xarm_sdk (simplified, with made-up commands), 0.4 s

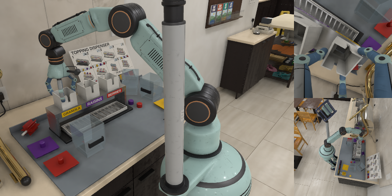R 554 224 198, 0 -1 -100, -3 100 -1, 85, tips 0 -51 147, 44 24 146, -45 24 147. Base. Camera -364 634 698, 61 -63 -49, -72 -70 1
arm.set_servo_cartesian([554.4, 224.1, 197.8, -179.2, 0.2, -178.5])
arm.set_gripper_position(511)
arm.move_thumb(0.0, -50.7, 146.6)
arm.move_index(44.2, 24.4, 146.5)
arm.move_middle(-44.6, 24.4, 146.7)
base.move(0.0, 0.0, 0.0)

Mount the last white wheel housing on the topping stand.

arm.set_servo_cartesian([554.5, 224.1, 219.7, -179.1, 0.3, -178.5])
arm.set_gripper_position(587)
arm.move_thumb(0.0, -57.2, 146.5)
arm.move_index(49.7, 28.7, 146.4)
arm.move_middle(-50.1, 28.6, 146.7)
base.move(-0.1, -0.1, 0.0)
